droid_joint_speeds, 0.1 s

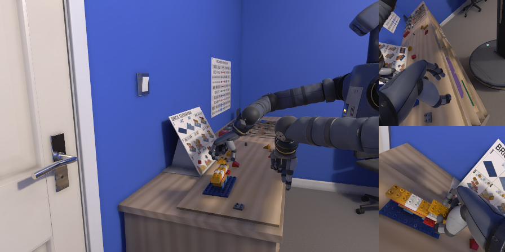R joints 76 13 -90 89 40 -81 90, 586 31 96, 1 7 -100, 99 -15 0, 16, tips 17 25 107, 17 67 108, 6 45 63, -10 42 56, -22 41 51. L joints 59 73 -73 124 105 -59 -54, 360 211 101, 0 0 -100, 7 100 0, 46, tips 15 -16 124, 23 -77 126, 6 -77 125, -10 -41 66, -22 -39 59. Torso joints 667. Base. Camera 496 1068 440, 21 -96 -18, -98 -21 -1

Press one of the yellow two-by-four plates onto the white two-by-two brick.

[-0.02, -0.05, -0.01, -0.05, -0.02, 0.00, 0.01, 0.99, 0.000, 0.000, 0.000, 0.000, 0.000, 0.000, 0.000, 0.000, 0.000, 0.000, 0.000, 0.000, 0.000, 0.000, 0.000, -0.01, 0.02, 0.00, -0.01, 0.02, 0.00, -0.03, 0.52, 0.000, 0.000, 0.000, 0.000, 0.000, 0.000, 0.000, 0.000, 0.000, 0.000, 0.000, 0.000, 0.000, 0.000, 0.000, -0.001, 0.000, 0.000, 0.00]
